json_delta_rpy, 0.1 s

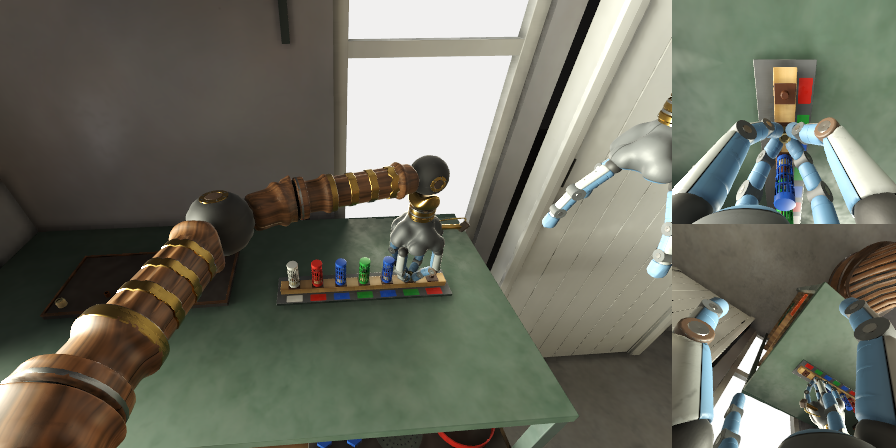R 627 -441 312, 0 0 -100, 0 100 0, 195, tips 0 -110 179, 109 0 179, 0 109 179, -109 0 179. L 732 -124 52, 0 0 -100, -58 -82 0, 12, tips 0 17 178, 15 0 178, 1 -15 179, -17 1 178. Base. Camera 124 5 661, 79 8 -61, 10 -99 0

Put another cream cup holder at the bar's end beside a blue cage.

{"left": {"grip": 0.08, "thumb": {"thumb_x": 0.0, "thumb_y": 4.9, "thumb_z": 1.6}, "index": {"index_x": 5.5, "index_y": 0.0, "index_z": 2.2}, "middle": {"middle_x": 0.1, "middle_y": -5.0, "middle_z": 1.4}, "ring": {"ring_x": -5.3, "ring_y": -0.1, "ring_z": 1.7}}}
